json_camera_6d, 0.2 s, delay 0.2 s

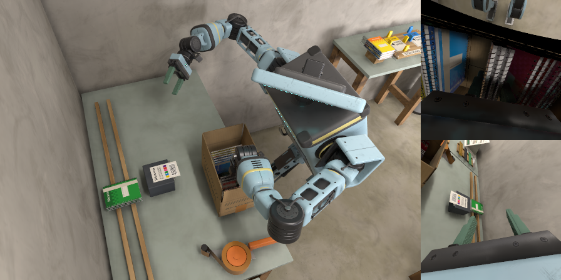R -156 -213 1252, -35 88 -31, -34 -43 -84, 66. L 112 161 1308, -8 52 85, 30 83 -47, 32. Base. Camera 1211, 3 -61 -79
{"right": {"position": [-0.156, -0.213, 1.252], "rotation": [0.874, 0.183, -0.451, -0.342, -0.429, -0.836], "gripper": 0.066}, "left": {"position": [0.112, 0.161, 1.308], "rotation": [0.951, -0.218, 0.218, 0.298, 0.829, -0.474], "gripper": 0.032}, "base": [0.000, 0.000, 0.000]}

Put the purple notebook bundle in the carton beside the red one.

{"right": {"position": [-0.167, -0.210, 1.257], "rotation": [0.861, 0.200, -0.467, -0.355, -0.421, -0.835], "gripper": 0.066}, "left": {"position": [0.113, 0.169, 1.315], "rotation": [0.952, -0.223, 0.211, 0.298, 0.836, -0.460], "gripper": 0.000}, "base": [0.000, 0.000, 0.000]}
